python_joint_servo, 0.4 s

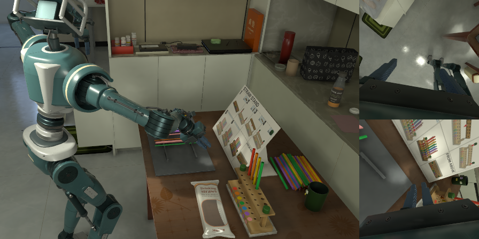R joints 71 76 -100 112 25 -64 21, 472 -451 885, 55 -41 -72, 44 -60 67, 14. L joints 1 103 9 110 106 -95 21, 353 440 1096, 0 0 -100, 0 -100 0, 110. Torso joints 423. Base. Camera -463 -1267 1766, 58 63 -52, 75 -66 4
right.servo_j([1.234, 1.327, -1.743, 1.961, 0.441, -1.116, 0.370])
right.gripper.move(0.014)
left.servo_j([0.025, 1.797, 0.158, 1.913, 1.846, -1.664, 0.371])
left.gripper.move(0.110)
torso.move(0.423)
base.move(0.000, 0.000, 0.000)

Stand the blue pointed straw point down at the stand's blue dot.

right.servo_j([1.257, 0.964, -1.793, 1.937, 0.401, -1.407, 0.048])
left.servo_j([0.025, 1.794, 0.156, 1.914, 1.843, -1.663, 0.371])
